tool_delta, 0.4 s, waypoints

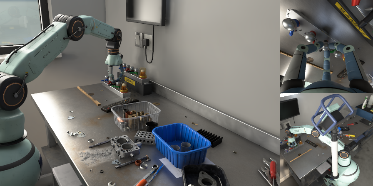R -140 426 1420, 1 100 1, 62 1 -79, 18, tips 0 -18 147, 11 10 145, -15 10 147. Base. Camera 488, 0 34 94, 100 -1 0

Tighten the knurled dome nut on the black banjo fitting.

R498499500500500500498t500528482i474484481m528473473 B500500500
